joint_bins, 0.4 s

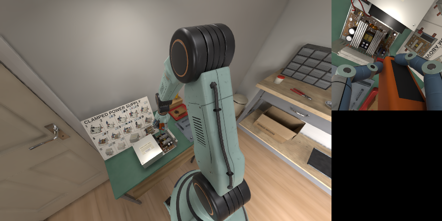R joints 10 23 123 8 26 -17, 411 -62 145, 7 3 -100, 100 0 7, 33, tips 0 -14 143, 28 7 145, -22 21 145. Torso joints 317. Base. Camera 33 165 769, 56 -39 -73, -57 -82 0

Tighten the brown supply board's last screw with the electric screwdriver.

128 125 129 127 131 129 32 128 128 128 128 128 128 128 128 128 128 128 128 128
